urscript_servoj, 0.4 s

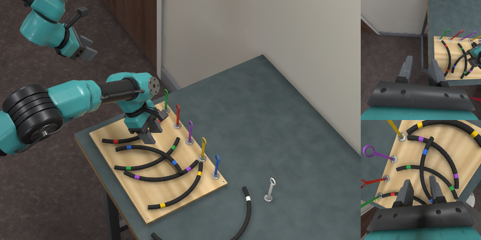R joints -19 58 72 124 -55 90, 728 -5 903, 37 -30 -88, -63 -78 1, 38. L joints -4 18 114 93 -23 81, 590 252 1044, 70 10 -70, 14 -99 0, 38. Camera 480 -1092 2328, 19 61 -77, 97 -26 3
servoj([-0.3392, 1.0055, 1.2581, 2.1630, -0.9546, 1.5733]) # right
rq_move(152) # right
servoj([-0.0729, 0.3082, 1.9869, 1.6212, -0.3986, 1.4088]) # left
rq_move(153) # left

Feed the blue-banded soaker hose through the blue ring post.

servoj([-0.3320, 1.0191, 1.2551, 2.1549, -0.9412, 1.5781]) # right
